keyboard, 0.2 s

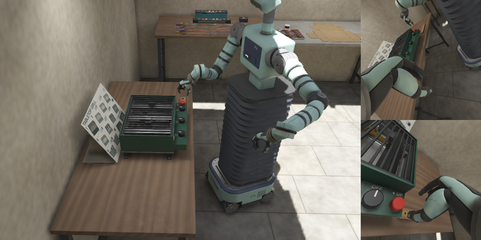R 30 998 1643, 0 100 0, -87 0 48, 28, tips 12 11 104, 13 67 105, 5 36 59. L 375 919 1030, 0 100 1, 64 0 -77, 26, tips 13 -20 105, 18 -58 105, 4 -59 105. Base. Camera 1176, 1 59 81, 100 -1 0

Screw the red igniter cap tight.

R> d6 r15 w16 q14 middle 0 0 1 L> w1
